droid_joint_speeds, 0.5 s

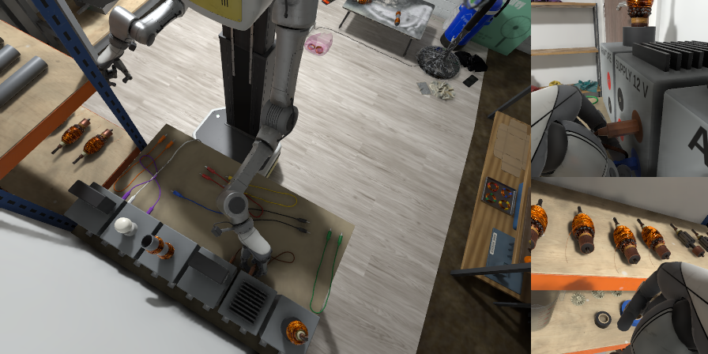R joints -34 11 -12 134 -12 -65 49, 326 -329 847, 12 17 -98, 82 -57 0, 13, tips 16 30 122, 18 72 124, 7 47 80, -11 44 71. L joints 17 13 -4 66 -46 -62 125, 678 481 831, 59 19 -79, 4 -98 -21, 0, tips 18 -39 122, 19 -60 123, 7 -49 67, -11 -47 60. Torso joints 841. Base. Camera 739 484 1720, -38 -13 -92, -49 87 8

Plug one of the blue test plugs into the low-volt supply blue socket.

[-0.01, 0.00, 0.00, 0.01, 0.00, 0.01, 0.00, 0.87, 0.000, 0.000, 0.000, 0.000, 0.000, 0.000, 0.000, 0.000, 0.000, 0.000, 0.000, 0.000, -0.05, -0.01, 0.01, 0.08, 0.00, -0.01, -0.03, 0.85, -0.012, 0.087, 0.034, -0.016, -0.080, 0.039, 0.000, 0.001, 0.015, 0.000, 0.007, 0.021, 0.000, 0.001, 0.000, -0.003]
